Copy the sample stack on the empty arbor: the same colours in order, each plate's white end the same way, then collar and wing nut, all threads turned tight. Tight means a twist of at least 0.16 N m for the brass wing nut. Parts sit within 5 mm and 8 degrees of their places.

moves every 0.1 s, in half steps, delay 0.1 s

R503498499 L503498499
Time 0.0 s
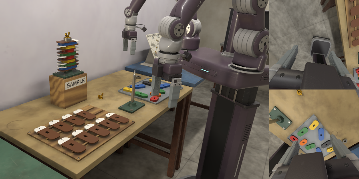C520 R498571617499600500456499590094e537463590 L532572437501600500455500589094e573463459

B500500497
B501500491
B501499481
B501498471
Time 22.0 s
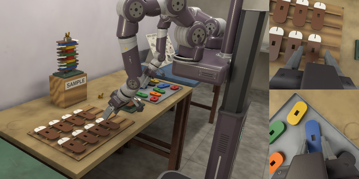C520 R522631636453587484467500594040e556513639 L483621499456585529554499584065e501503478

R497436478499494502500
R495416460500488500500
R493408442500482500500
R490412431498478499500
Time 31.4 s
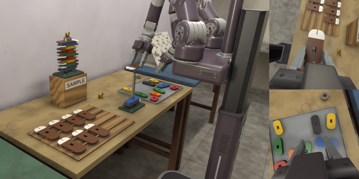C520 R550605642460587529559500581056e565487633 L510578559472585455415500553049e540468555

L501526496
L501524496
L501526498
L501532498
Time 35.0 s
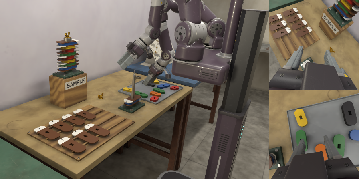C520 R530617609460587530559500581056e541499593 L488577548435575485478500597065e536466543

R475512457 L442548454501538498500
R488506479500500500500 L444558453499538496500
L444566453498538493500
L447572452499538491500
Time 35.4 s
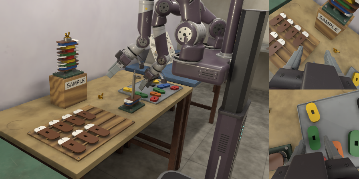C520 R524620599460587530559500581056e539502581 L476587538435576503505500600065e521474532

L449576452499536491500
R503498499 L450580450499534491500
L450582450497534490500
L451578451495534490500
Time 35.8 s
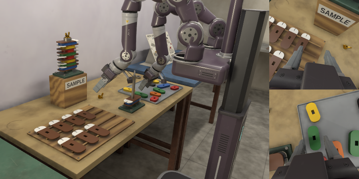C520 R523620599460587530559500581056e539502581 L464603529443580518531500595065e505487517

L456572455494532492500
L466558463496524494500
L478540471498516495500
L491518484499508497500
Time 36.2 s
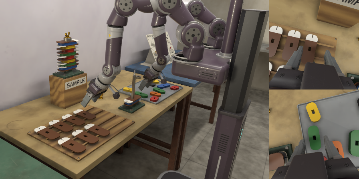C520 R523620599460587530559500581056e539502581 L454618520454584528551500586065e495501504

L498504493
hold
L502498501
hold
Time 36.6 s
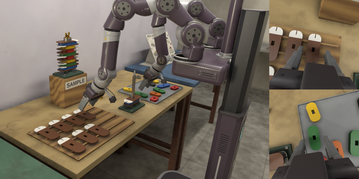C520 R524620599460587530559500581056e539502581 L453621518456585529554499584065e493504502

hold
R503498503 L503498503
L504498506
R503500503
hold
